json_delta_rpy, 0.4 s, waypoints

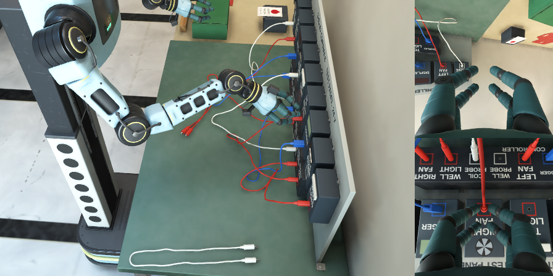R 652 -100 220, 85 0 -53, 0 100 0, 12, tips 18 -14 131, 19 15 131, -19 13 131, -19 -13 131. L 356 422 228, 87 31 -38, -34 94 0, 18, tips 18 18 131, 19 -17 131, -19 -17 131, -19 17 131. Base. Camera 465 -967 1112, -5 64 -76, 100 8 0

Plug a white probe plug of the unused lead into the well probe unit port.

{"right": {"position": {"x": -33.9, "y": -1.4, "z": 23.5}, "rotation": {"roll": 0.4, "pitch": 0.1, "yaw": -0.5}, "thumb": {"thumb_x": 0.0, "thumb_y": -0.6, "thumb_z": 0.0}, "index": {"index_x": 0.0, "index_y": -0.2, "index_z": 0.0}, "middle": {"middle_x": 0.0, "middle_y": 0.8, "middle_z": 0.0}, "ring": {"ring_x": 0.0, "ring_y": -0.7, "ring_z": 0.0}}, "left": {"position": {"x": 0.0, "y": 0.1, "z": 0.0}, "rotation": {"roll": 0.1, "pitch": 0.0, "yaw": 0.0}, "grip": 0.17, "thumb": {"thumb_x": 0.0, "thumb_y": 0.2, "thumb_z": 0.1}, "index": {"index_x": 0.0, "index_y": -0.8, "index_z": 0.3}, "middle": {"middle_x": 0.0, "middle_y": 0.0, "middle_z": 0.4}, "ring": {"ring_x": 0.0, "ring_y": -0.1, "ring_z": -0.4}}}
